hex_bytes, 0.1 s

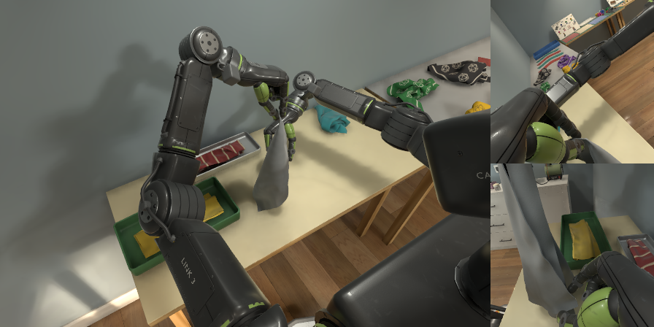R 93 606 577, 14 74 -66, -98 -1 -22, 14, tips 15 27 125, 16 68 125, 6 43 74, -10 40 66, -21 39 60. L 69 409 529, 30 95 -8, -89 25 -37, 0, tips 15 -38 125, 17 -51 126, 6 -45 63, -10 -43 56, -22 -42 51. Base. Camera 1515, -2 74 68, 100 2 0

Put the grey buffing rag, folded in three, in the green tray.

8047FE807800800800EC88018168008017E9800800800800800800800800800800800800800800800800FFF800800800800800800800800800800800800800800800800800800
